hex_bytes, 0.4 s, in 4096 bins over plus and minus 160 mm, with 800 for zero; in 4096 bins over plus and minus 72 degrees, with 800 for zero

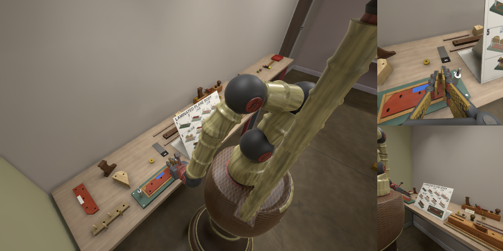R -89 821 555, -43 60 67, 85 2 52, 6. Base. Camera 914, 1 69 72, 100 -2 0

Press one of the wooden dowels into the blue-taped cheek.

7CB80082B800800800FFD800800800
